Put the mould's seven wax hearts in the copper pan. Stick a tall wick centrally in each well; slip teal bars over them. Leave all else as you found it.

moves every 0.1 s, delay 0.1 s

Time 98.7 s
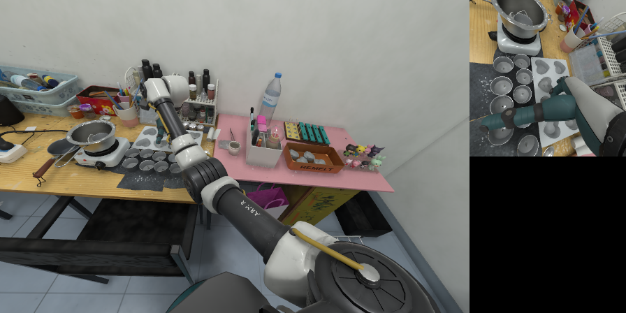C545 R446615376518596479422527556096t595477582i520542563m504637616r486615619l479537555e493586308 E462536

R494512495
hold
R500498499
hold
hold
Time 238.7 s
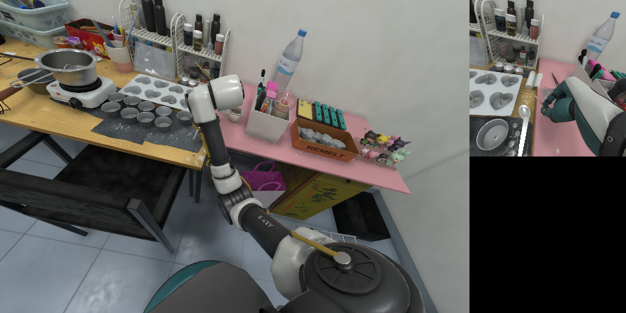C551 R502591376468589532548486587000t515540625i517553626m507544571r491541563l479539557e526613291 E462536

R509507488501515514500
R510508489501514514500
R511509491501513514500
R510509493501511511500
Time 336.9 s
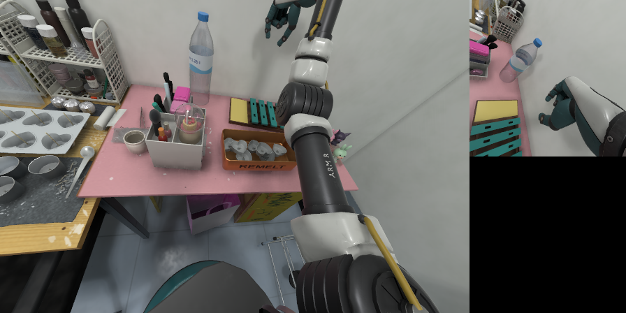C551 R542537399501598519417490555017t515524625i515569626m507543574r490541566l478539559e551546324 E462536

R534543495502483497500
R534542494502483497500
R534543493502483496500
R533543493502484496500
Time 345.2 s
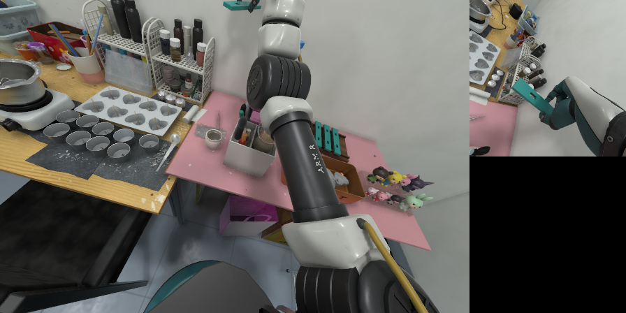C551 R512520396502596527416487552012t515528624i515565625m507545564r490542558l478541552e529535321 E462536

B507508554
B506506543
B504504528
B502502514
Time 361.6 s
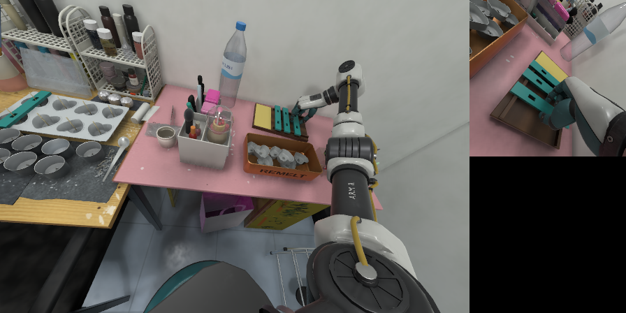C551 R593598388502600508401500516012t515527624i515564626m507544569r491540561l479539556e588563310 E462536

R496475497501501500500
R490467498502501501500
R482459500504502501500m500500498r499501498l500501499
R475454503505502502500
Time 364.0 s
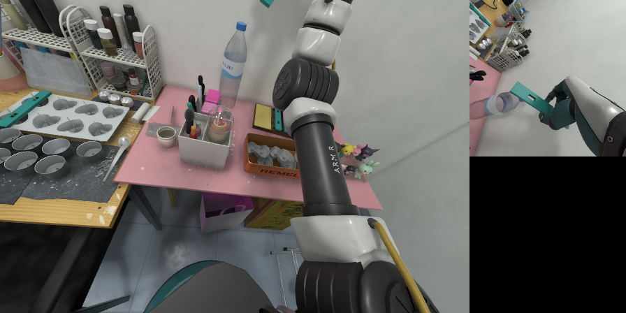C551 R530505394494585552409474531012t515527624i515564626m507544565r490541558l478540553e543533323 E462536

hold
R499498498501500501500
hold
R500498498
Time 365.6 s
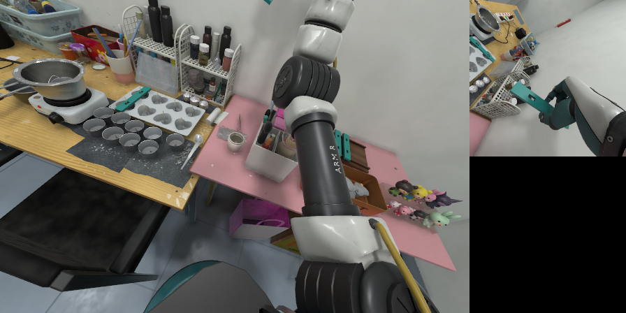C551 R531504394494585553409474531012t515527624i515564626m507544565r490541558l478540553e544533323 E462536

hold
hold
hold
hold
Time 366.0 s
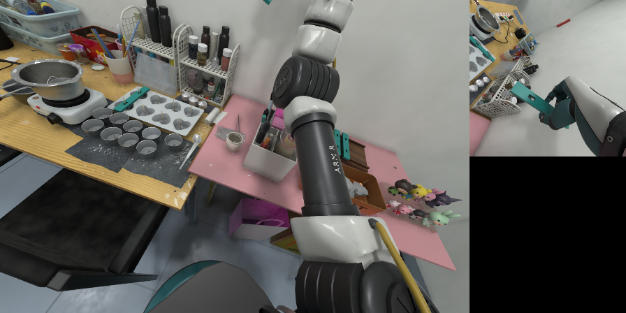C551 R530504394493585553409473531012t515527624i515564626m507544565r490541558l478540553e542533323 E462536

hold
hold
R491503498499500499500
R481508497497499499500
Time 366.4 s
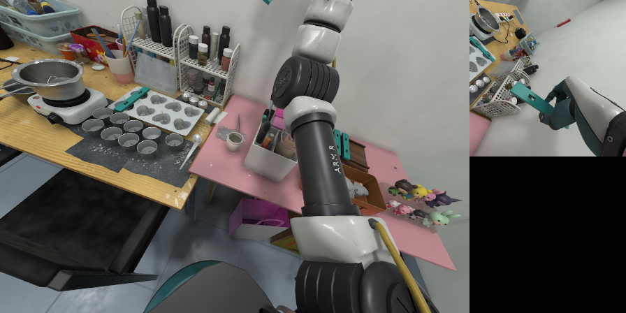C551 R530504394493585553409473531012t515527624i515564626m507544565r490541558l478540553e542533323 E462536

R467516496495499498500
R460522495493499498500
R454527493492498497500
R453529493492498497500t502508498r500501500l500501499
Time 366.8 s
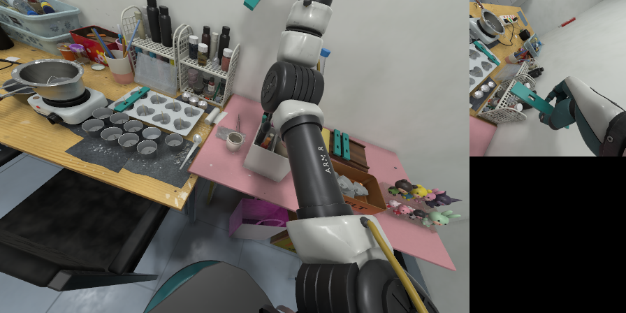C551 R519511393495588547408477532012t515527624i515564626m507544565r490541558l478540553e536537323 E462536

R453530492492498497500
R454533491492498498500
R455534491493498498500
R456534491494498498500
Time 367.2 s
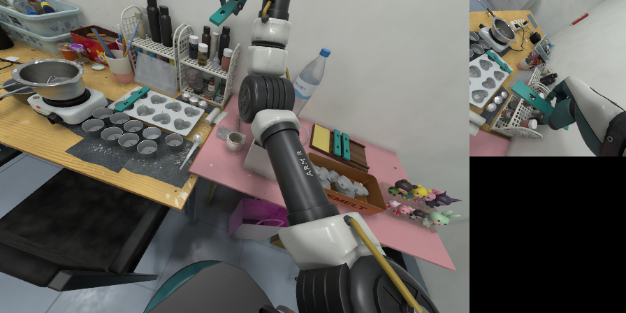C551 R498526390497594535406485531012t517528624i515564626m507544565r490542558l478541552e523548321 E462536

R457534491494498498500
R457535490493498498500
R458536490493498498500
R458536491494498499500t500507499
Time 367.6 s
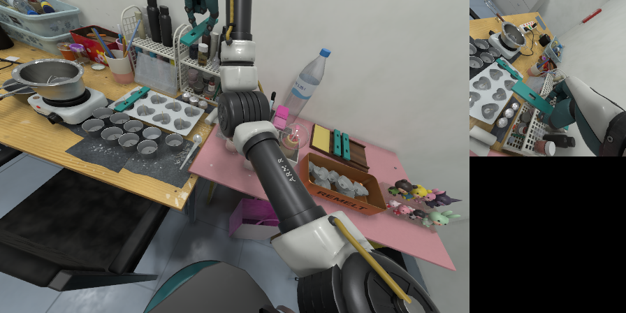C551 R482539387499596527405490530012t517528624i515564626m507544565r490542558l478541552e515554319 E462536

R458538491495498499500
R458538491495498499500
R460538491494498499500
R461539491494499499500
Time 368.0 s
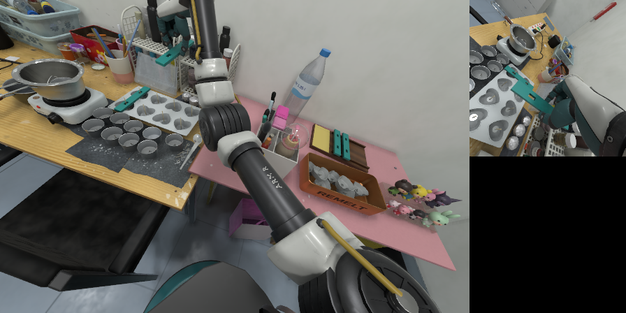C551 R466555384500598520404495528012t517527624i515564626m507544565r490542558l478541552e507561314 E462536

R463541491495499499500
R464543492496499499500
R468545493496499499500
R474545494497499499500
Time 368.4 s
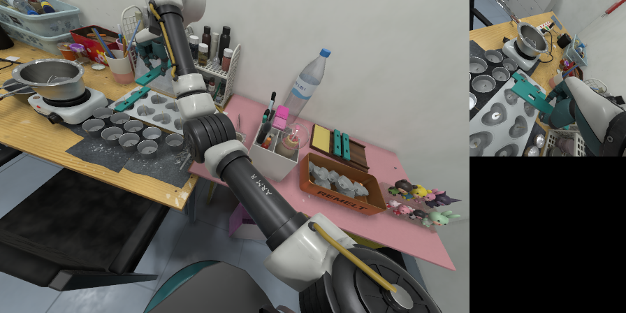C551 R450573381502599511404498527012t517527624i515564626m507544565r490542558l478541552e500565309 E462536

R483540495498499500500
R491531497
R497516498
Rt499508498
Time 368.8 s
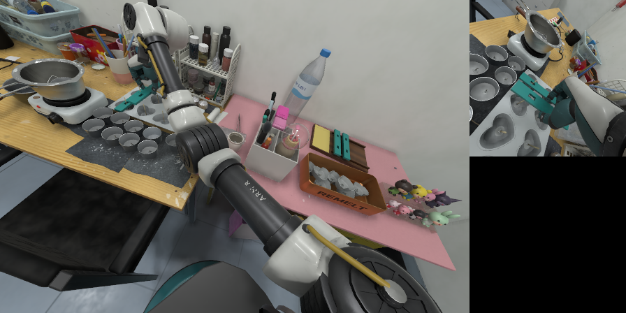C551 R443589379502600508403500526012t517527624i515564626m507544565r490542558l478541552e497571306 E462536

hold
hold
hold
hold
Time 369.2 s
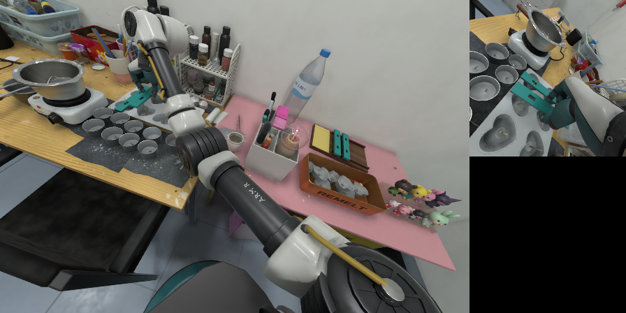C551 R442591379502600508403500526012t515528624i515564626m507544565r490542558l478541552e497572306 E462536

hold
R501497500
hold
hold
hold
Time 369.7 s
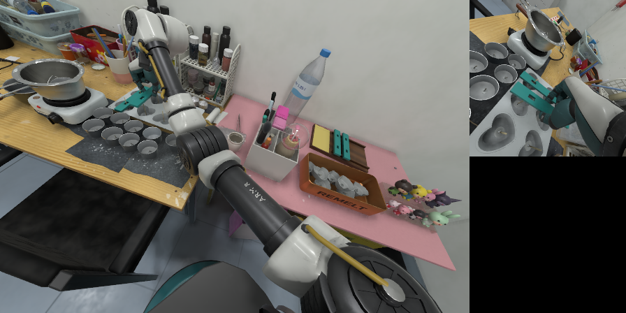C551 R443591380502600508403500526012t515528624i515564626m507544565r490542558l478541552e498572306 E462536

R501502498499500500500
R502506497498500500500
R502505497498500501500
hold
hold
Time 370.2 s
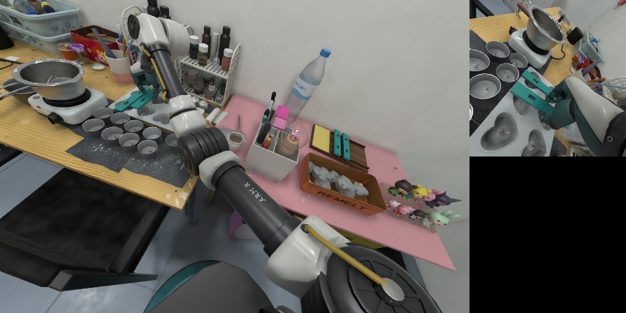C551 R443593379502600506403500526012t515528624i515564626m507544565r490542558l478541552e498573306 E462536

hold
R499503498500499499500
R499508497
R499513497499499500500
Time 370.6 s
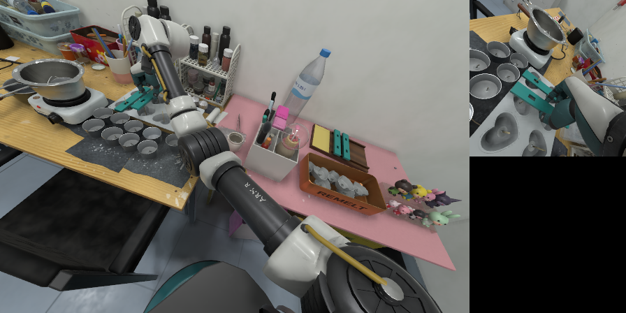C551 R443594379502600506403500525012t515528624i515564626m507544565r490542558l478541552e498573306 E462536

R500516497
R501514498500500500500
R500510499
R500504499
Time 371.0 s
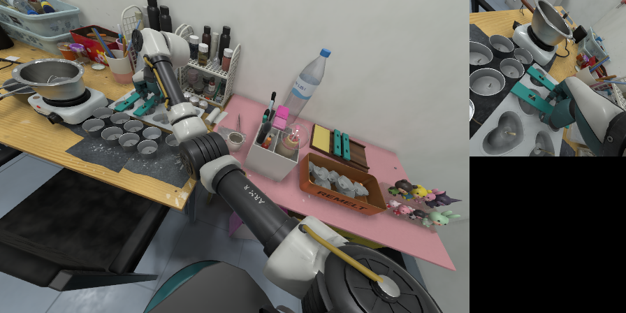C551 R443600379501600505403500525012t515528624i515564626m507544565r490542558l478541552e499576305 E462536

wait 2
Rt501507498i501493498
Rt500503499i500497499
Rt500499500i500501500
Rt500498500i500502500
R500498498t500497500i500504500
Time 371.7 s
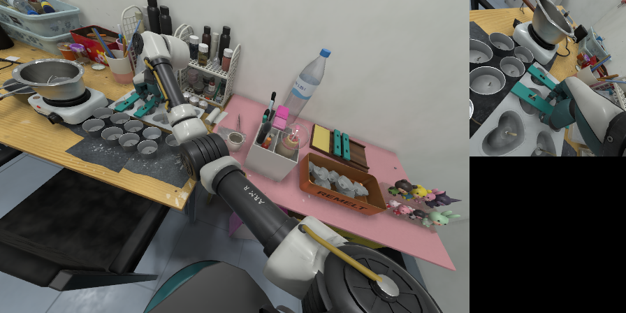C551 R443601379501600505403500525013t515527624i515565626m507544565r490542558l478541552e499577305 E462536

Ri500503500
Rt500499500i500503500m500500501r500500501l500500501
R500494498m500500502r500500502
R500488498
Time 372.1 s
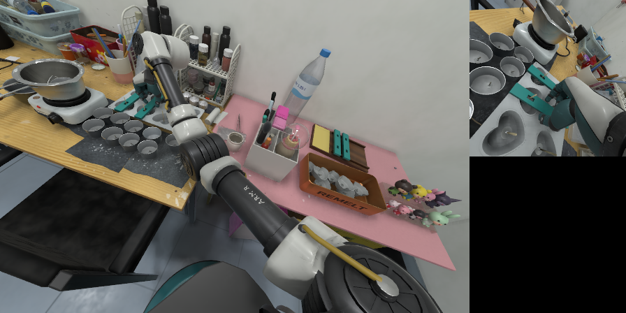C551 R443601379501600505403500525017t515524624i515568626m507544565r490542558l478541552e499577305 E462536

R501480499m500499504r500500502l500500502
R502475499m500499505r500500502l501497503
R508467500501501500500m500500506l501498503
R517458502502501500500t500501500i500499500m500500502r500500502l500500503
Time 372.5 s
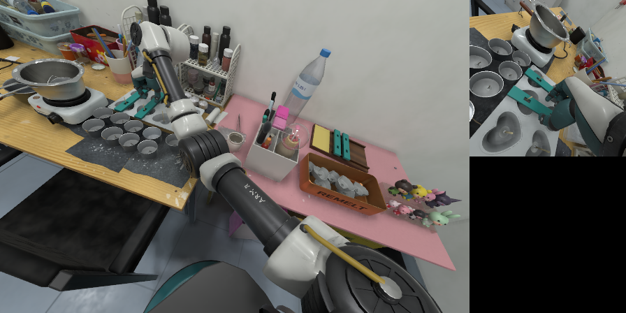C551 R443595379501600505403500525017t515524624i515570626m507543569r490542560l478541555e499574306 E462536

R526452505503502500500m500500502r500500502l500501503
R532450507503503499500m499500502r500500502l500500502
R536453507503503499500r500500502
R539455508504503499500l501499501
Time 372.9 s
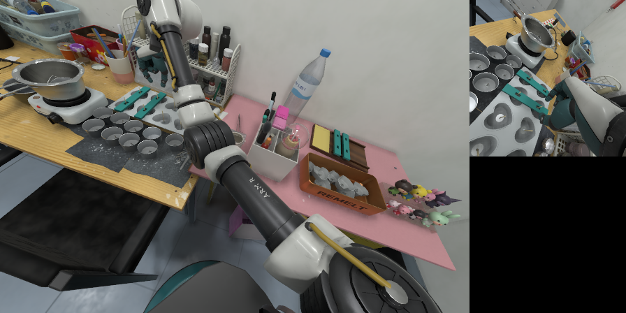C551 R452578381502600509404499527016t515525624i515569626m506543573r490542563l478540558e501568309 E462536

R542456509504504499500r500499501
R542458509504504499500r500499501
R543460509504504499500
R545461509504504499500r500499501
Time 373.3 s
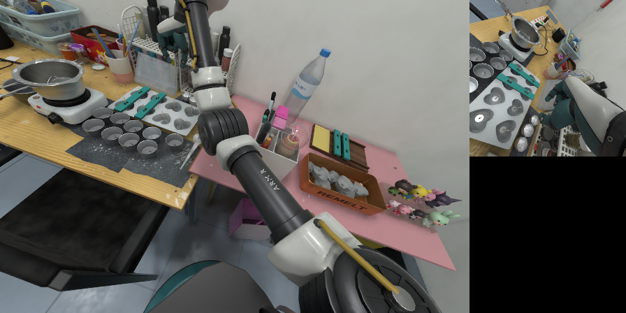C551 R468561385503599514405499532016t515525624i515569626m506543574r490541565l479539559e508562315 E462536

R546462510504504500500
R547463510505504500500r500499501
R547465509505504499500
R548465509505504499500
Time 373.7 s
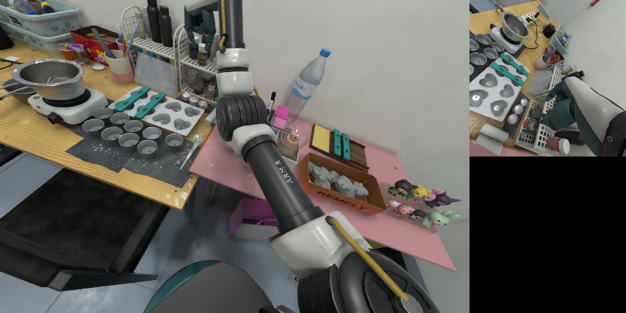C551 R487546390505598519407497537016t515525624i515569626m506543574r490540566l479539559e517554319 E462536

R548468509504504499500
R549469510505504499500
R550470510505504499500
R550471509505504499500
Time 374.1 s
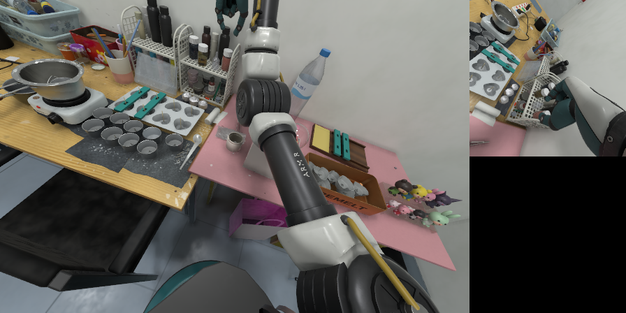C551 R507533395507596525409496542016t515525624i515569626m506543574r490540566l479539559e526545322 E462536

R552473509505505499500
R552475509505505499500
R546480507505504499500
R538485505504503499500
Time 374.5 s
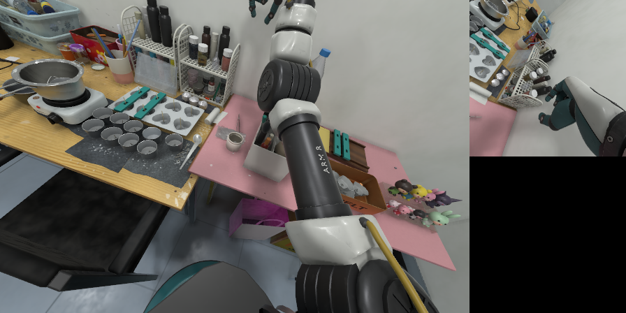C551 R528523400510595531412494547016t515525624i515569626m506543574r490540566l479539559e536535323 E462536

R523491503
R510495500501501500500
hold
hold
